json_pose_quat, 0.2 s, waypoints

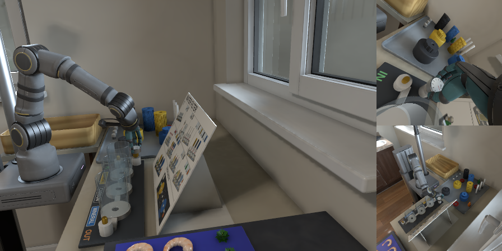R 408 -23 74, -1 0 -100, 29 96 0, 34, tips 13 16 104, 18 62 105, 3 63 105. Base. Camera 484 -1009 449, 12 95 -29, 99 -14 -5
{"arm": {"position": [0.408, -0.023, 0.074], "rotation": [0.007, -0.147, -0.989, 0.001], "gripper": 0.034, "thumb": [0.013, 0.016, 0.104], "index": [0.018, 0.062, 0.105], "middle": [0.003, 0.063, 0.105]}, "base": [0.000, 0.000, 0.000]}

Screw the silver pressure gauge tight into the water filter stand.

{"arm": {"position": [0.410, -0.022, 0.073], "rotation": [0.006, -0.607, -0.795, -0.005], "gripper": 0.020, "thumb": [0.015, 0.037, 0.099], "index": [0.017, 0.047, 0.101], "middle": [0.004, 0.057, 0.104]}, "base": [0.001, 0.000, 0.000]}
